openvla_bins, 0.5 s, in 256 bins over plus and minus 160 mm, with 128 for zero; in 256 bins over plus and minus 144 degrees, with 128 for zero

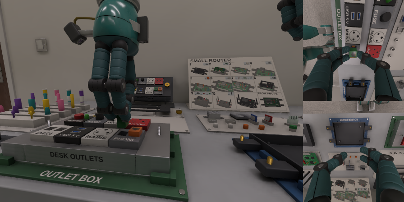R 264 -114 187, 0 99 16, -99 -2 11, 30, tips 0 -24 146, 12 23 147, -12 23 147. L -47 13 201, -1 99 16, 15 -15 98, 15, tips 0 16 145, 12 -16 146, -12 -16 146. Base. Camera 132, 0 -99 -16

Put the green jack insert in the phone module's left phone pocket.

128 128 128 128 128 128 62 128 128 128 128 128 128 128 128 128 129 131 127 128 128 128 1 128 128 128 128 128 128 128 128 128 128 128 128
